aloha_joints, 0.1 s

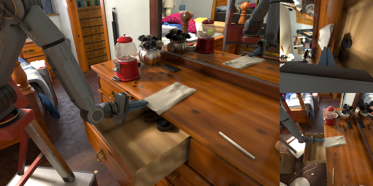R joints 0 31 132 129 64 -77, 677 196 845, 66 70 -26, -17 -19 -97, 3. Torso joints 486. Camera 785 -546 1328, -15 86 -49, 99 15 -4
[-0.008, 0.540, 2.307, 2.251, 1.116, -1.340, 0.02, 0.486]

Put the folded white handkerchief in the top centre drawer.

[-0.009, 0.541, 2.308, 2.249, 1.102, -1.337, 0.00, 0.486]
